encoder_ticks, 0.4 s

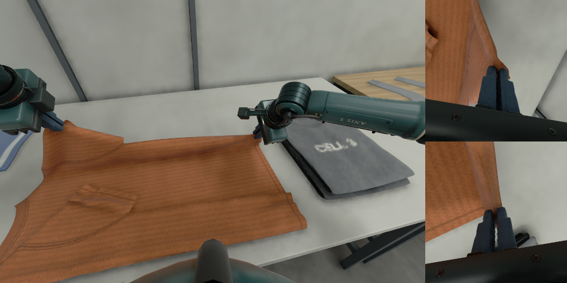R joints 88 41 -94 102 -117 65 -35, 564 -141 891, 50 13 -86, 83 19 52, 5. L joints 108 77 -93 120 78 -85 -35, 456 362 1008, 45 12 -89, 86 19 46, 3. Torso joints 332. Base. Head 0 42. Camera 113 0 1266, 74 0 -67, 0 -100 0
3046,2518,979,3207,711,2783,1646,5,3278,2923,989,3408,2930,1075,1650,3,332,0,0,2048,2049,2527

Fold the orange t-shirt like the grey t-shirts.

3044,2539,984,3173,721,2776,1626,7,3253,2823,994,3315,2926,1101,1620,1,332,-22,-6,2082,2049,2527
